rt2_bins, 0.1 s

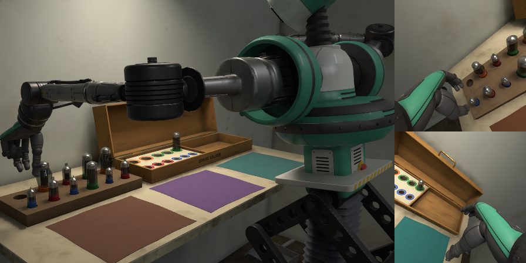R 459 -305 1039, 0 0 -100, 100 0 0, 96, tips 15 -12 123, 21 106 124, 4 106 125, -13 107 122, -28 104 102. L 516 544 912, 0 1 -100, -100 -5 0, 42, tips 15 -18 125, 24 -76 125, 6 -75 125, -10 -40 66, -21 -39 59. Base. Camera -399 932 1209, 66 -72 -21, -73 -68 2

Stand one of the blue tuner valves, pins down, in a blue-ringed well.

0 128 128 128 128 128 128 0 128 128 128 128 128 128 128 128 128 128 128 128 128 128 128 128 128 118 128 128 128 143 128 128 128 128 128 128 128 128 128 128 128 128 128 128 128 128 128 128
